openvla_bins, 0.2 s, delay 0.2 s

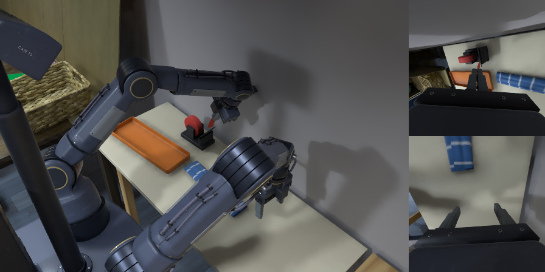R 196 211 1166, 2 76 65, 77 -42 47, 80. L 40 -68 1344, -29 36 89, 36 90 -25, 2. Base. Camera 1011, -2 -76 -65

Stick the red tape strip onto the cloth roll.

128 128 128 128 128 128 185 130 137 119 110 157 155 10 128 128 128
